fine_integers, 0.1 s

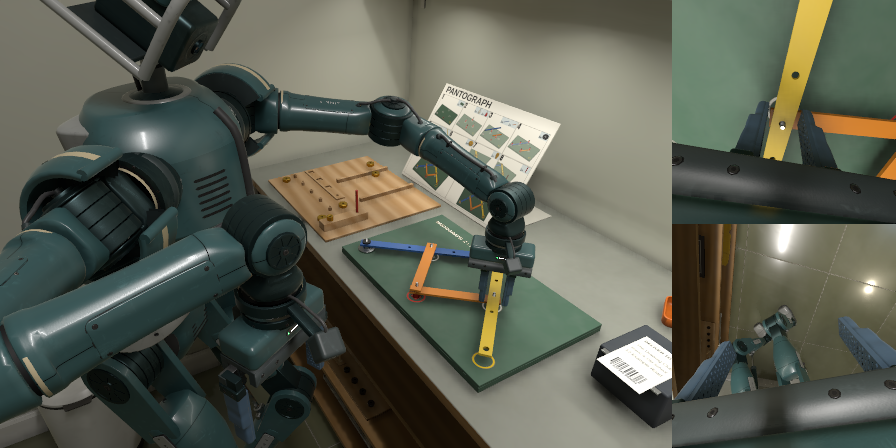R 311 -312 231, -1 0 -100, -38 -92 0, 110. L 583 129 51, 0 0 -100, -99 13 0, 32. Base. Camera 466 -663 676, -20 83 -52, 97 22 -3
31094,-31247,23072,30801,-6146,-91,11000,58269,12892,5075,20692,-23567,-1,3222,0,0,0

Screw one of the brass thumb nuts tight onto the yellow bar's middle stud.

31103,-31247,23076,30801,-6145,-89,11000,58275,12896,5678,20694,-23572,-1,3222,-6,-8,1
